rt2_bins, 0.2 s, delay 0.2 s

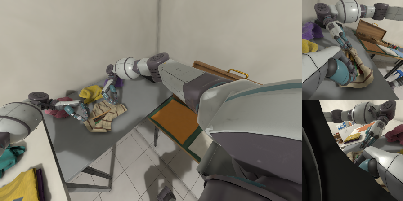R 706 -212 862, -80 6 -59, 6 100 2, 0, tips 22 54 153, 31 65 155, 4 61 155. L 725 0 859, -78 -5 -62, -6 100 0, 0, tips 20 -51 153, 30 -65 155, 6 -63 155. Base. Head -45 48. Camera 186 -56 1407, 47 -47 -74, -71 -71 0

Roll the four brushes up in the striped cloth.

0 129 128 125 127 131 128 254 128 128 128 128 128 128 128 128 128 128 128 125 128 129 128 255 128 128 128 128 129 128 128 129 128 128 128 128 128 128
